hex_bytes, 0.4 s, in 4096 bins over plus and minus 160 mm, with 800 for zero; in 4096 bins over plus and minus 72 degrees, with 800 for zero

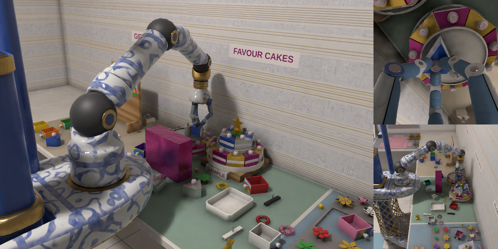R 61 482 1280, -1 100 1, -99 -1 17, 12, tips 0 -14 146, 12 7 146, -12 7 145. Base. Camera 1391, 1 36 93, 100 -2 0

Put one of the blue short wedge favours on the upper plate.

8077F2859800800800FFF8007C88178498268267C781C820800800800
